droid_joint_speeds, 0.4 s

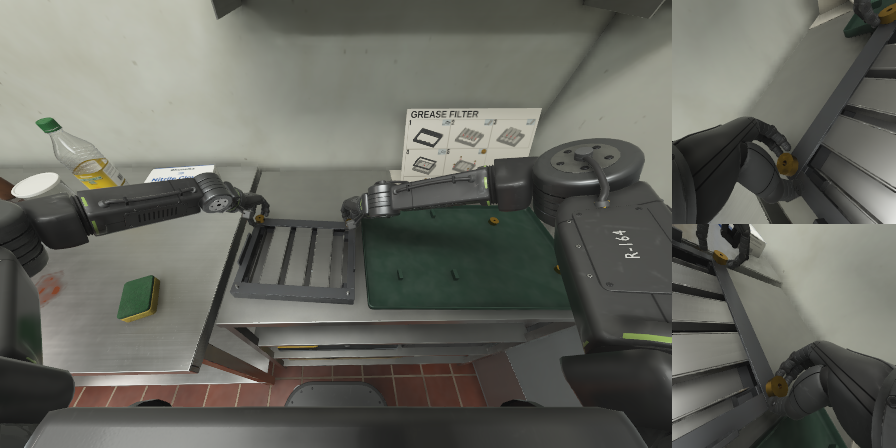R joints 95 26 -123 95 47 -35 70, 568 -44 53, 4 1 -100, 87 48 4, 22, tips 13 22 105, 20 58 105, 5 55 105, -8 34 56, -18 32 50. L joints 87 52 -110 94 65 -37 35, 579 235 54, -4 2 -100, -93 35 4, 37, tips 13 -14 104, 20 -64 105, 5 -64 105, -8 -33 54, -18 -33 49. Torso joints 789. Base. Head 0 50. Camera 131 1 574, 63 0 -77, 0 -100 0

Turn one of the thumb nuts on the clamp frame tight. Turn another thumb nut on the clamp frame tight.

[0.00, 0.00, 0.00, 0.00, 0.00, 0.00, 0.00, 0.95, 0.005, 0.048, -0.022, -0.004, -0.033, -0.010, -0.002, -0.020, -0.012, 0.000, -0.001, -0.006, 0.001, 0.001, -0.005, -0.17, -0.24, 0.17, 0.08, -0.56, -1.05, 1.57, 0.71, 0.000, -0.024, 0.001, 0.000, 0.022, 0.000, 0.000, 0.022, 0.000, 0.000, -0.001, 0.004, 0.000, 0.001, 0.003, 0.001, 0.000, 0.000, 0.000, 0.00, 0.00]
